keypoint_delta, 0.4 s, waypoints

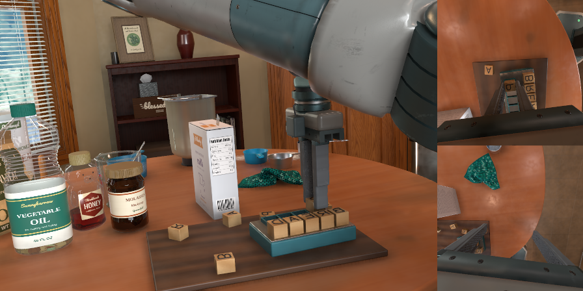R 318 78 1007, 0 100 0, 100 0 8, 128. L 157 273 813, -1 100 0, 30 0 -95, 28. Camera 345, -2 19 98, 100 8 0

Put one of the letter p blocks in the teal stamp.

R500500500500499500500500500 L500503500491499527508499473
